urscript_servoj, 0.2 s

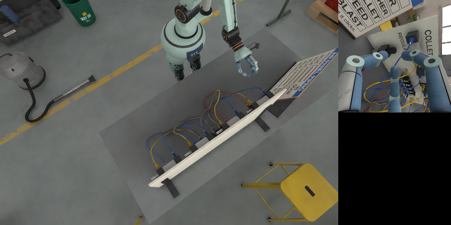R joints -12 15 139 20 -47 41, 535 56 1091, 92 -5 -39, 21 -77 60, 30, tips 0 -23 147, 20 12 146, -20 11 146. Torso joints 314. Base. Camera 835 -601 2083, -35 14 -93, 55 83 -8
servoj([-0.2160, 0.2701, 2.4279, 0.3510, -0.8253, 0.7131])
rq_move(202)
set_thumb([0.000, -0.023, 0.147])
set_index([0.020, 0.012, 0.146])
set_middle([-0.020, 0.011, 0.146])
set_torso([0.314])
set_base([0.000, 0.000, 0.0000])

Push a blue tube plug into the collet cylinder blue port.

servoj([-0.2724, 0.1516, 2.4185, 0.5008, -0.5957, 0.6653])
set_index([0.019, 0.012, 0.146])
set_middle([-0.019, 0.011, 0.146])
set_base([0.000, 0.000, 0.0001])
